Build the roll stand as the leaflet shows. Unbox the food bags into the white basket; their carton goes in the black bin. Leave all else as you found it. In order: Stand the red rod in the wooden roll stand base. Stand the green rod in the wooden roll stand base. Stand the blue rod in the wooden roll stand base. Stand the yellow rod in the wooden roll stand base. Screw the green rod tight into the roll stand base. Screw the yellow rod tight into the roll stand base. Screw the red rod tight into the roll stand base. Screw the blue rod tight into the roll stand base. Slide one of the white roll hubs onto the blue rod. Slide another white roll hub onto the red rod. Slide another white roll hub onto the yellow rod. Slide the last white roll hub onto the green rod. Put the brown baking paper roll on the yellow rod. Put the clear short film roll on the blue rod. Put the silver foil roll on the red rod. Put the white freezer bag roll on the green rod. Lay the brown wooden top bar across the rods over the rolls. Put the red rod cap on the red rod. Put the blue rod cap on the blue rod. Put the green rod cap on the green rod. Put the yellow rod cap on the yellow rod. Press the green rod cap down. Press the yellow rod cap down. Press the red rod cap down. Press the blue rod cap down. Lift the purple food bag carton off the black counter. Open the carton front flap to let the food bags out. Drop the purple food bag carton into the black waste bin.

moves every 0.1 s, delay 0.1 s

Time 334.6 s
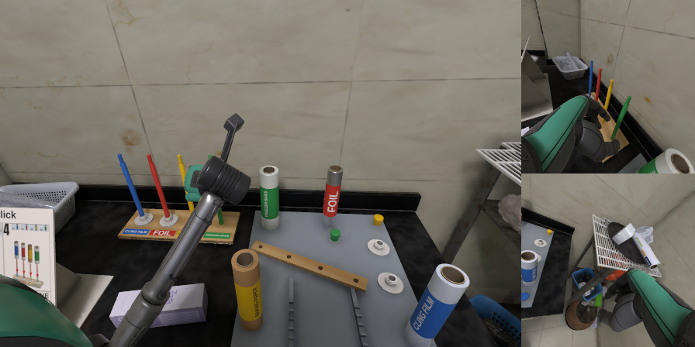C532 R608558267499600501562500578011t514528624i515565625m507544574r490541566l478539560e608527164 L480587372530569566591500458024t515480624i515426625m507457574r490460566l479461560e439606284 E529528

L552517489500512500500e514503496
L553516491500512500500e515502497
L553516492500513500500e516502499
L552516493500513500500e516501500
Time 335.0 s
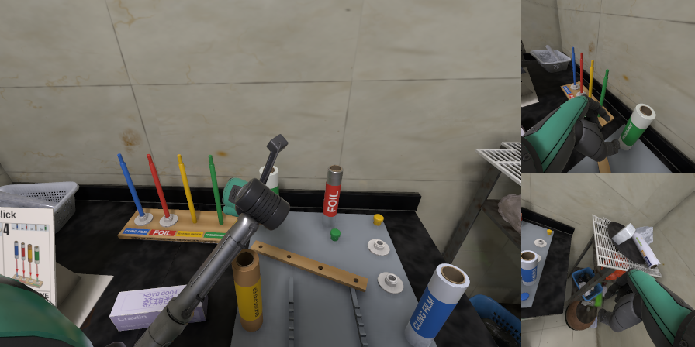C532 R608558267499600501562500578011t514528624i515565625m507544574r490541566l478539560e608527164 L502594367540569560583501444024t515480624i515426625m507457574r490460566l479461560e445607282 E529528

L552517494500512499500e517501501
L553516495500512499500e517498504
L554516496500512500500e513494513
L553516498500512500500e514492515
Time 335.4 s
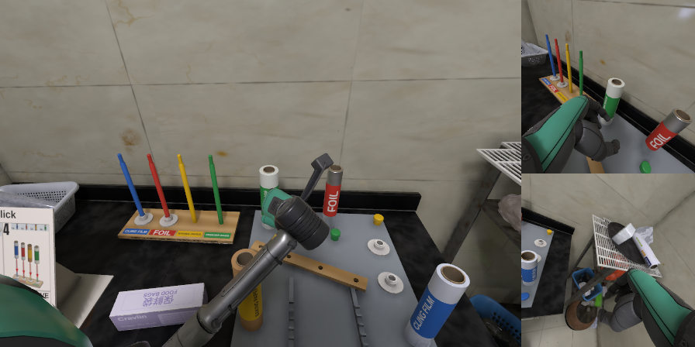C532 R608558267499600501562500578011t514528624i515565625m507544574r490541566l478539560e608527164 L525601364550569552572500430024t515480624i515426625m507457574r490460566l479461560e452606284 E529528

L553517500500512500500e514490517
L553517501500513499500e515488519
L553516502500512500500e515484524
L552517503500512500500e518482525
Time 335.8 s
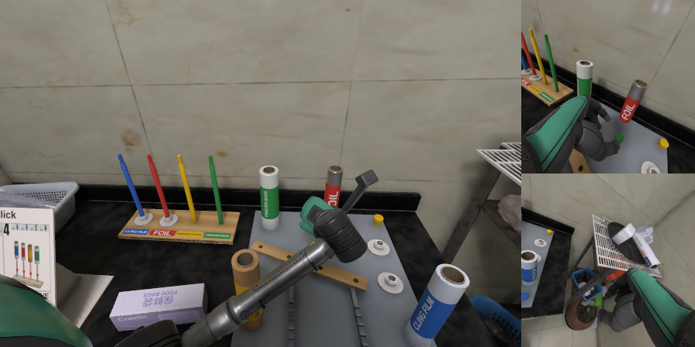C532 R608558267499600501562500578011t514528624i515565625m507544574r490541566l478539560e608527164 L548608364558569543559501419024t515480624i515426625m507457574r490460566l479461560e459601292 E529528

L552517505500512500500e522481521
L549518506499511499500e526484513
L537520505499508499500
L523523503500506500500
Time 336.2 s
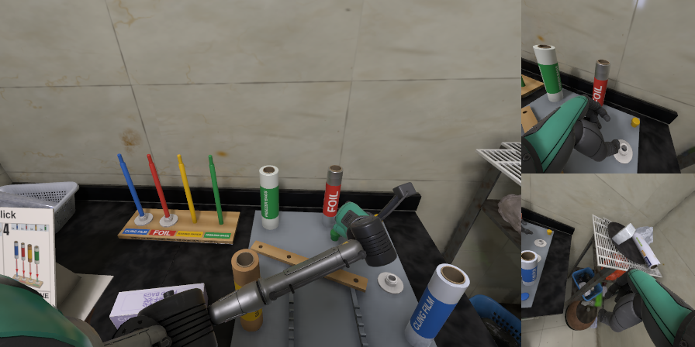C532 R608558267499600501562500578011t514528624i515565625m507544574r490541566l478539560e608527164 L567616364564569534547500412024t515480624i515426625m507457574r490460566l479461560e469595297 E529528

L510520502
L502515501
L499511500
L499508500
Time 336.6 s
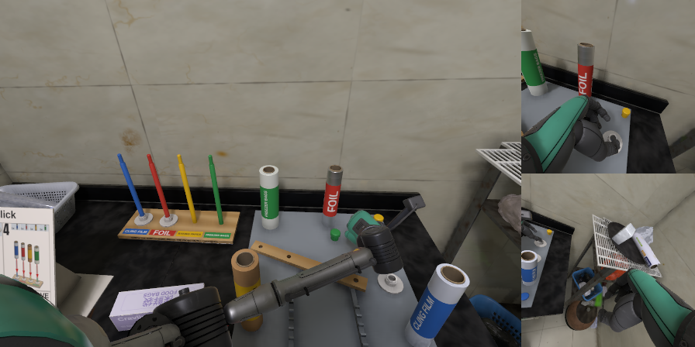C532 R608558267499600501562500578011t514528624i515565625m507544574r490541566l478539560e608527164 L570623365565569532544501410024t515480624i515426625m507457574r490460566l479461560e470595296 E529528

hold
hold
hold
L507514505
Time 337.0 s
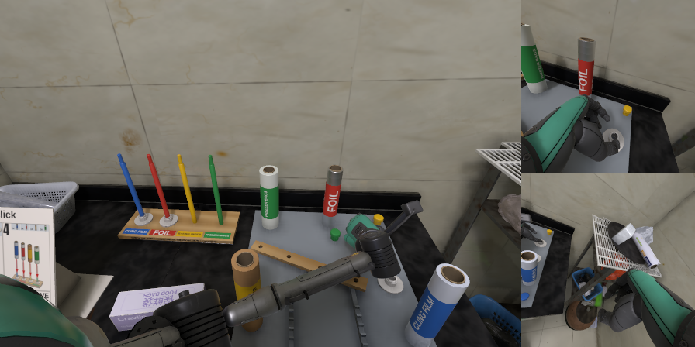C532 R608558267499600501562500578011t514528624i515565625m507544574r490541566l478539560e608527164 L570624365565569532544501410024t515480624i515426625m507457574r490460566l479461560e470595296 E529528

L513528509
L511529506
L505519503
L500510500
